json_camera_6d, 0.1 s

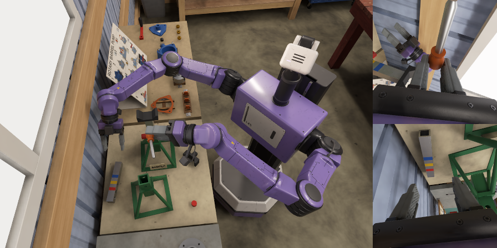R -312 99 1069, 1 92 38, 100 -3 5, 62. L -117 29 835, -95 -3 31, -25 -50 -83, 25. Base. Camera 1114, -3 -55 -83
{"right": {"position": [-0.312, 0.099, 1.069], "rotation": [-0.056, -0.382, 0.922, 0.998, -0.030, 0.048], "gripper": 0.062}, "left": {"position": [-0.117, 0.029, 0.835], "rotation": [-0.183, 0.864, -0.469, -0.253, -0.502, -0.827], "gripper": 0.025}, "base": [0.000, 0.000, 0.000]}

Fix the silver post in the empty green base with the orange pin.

{"right": {"position": [-0.328, 0.150, 1.122], "rotation": [0.067, -0.383, 0.921, 0.998, 0.036, -0.057], "gripper": 0.062}, "left": {"position": [-0.117, 0.029, 0.835], "rotation": [-0.184, 0.864, -0.469, -0.252, -0.503, -0.827], "gripper": 0.000}, "base": [0.000, 0.000, 0.000]}
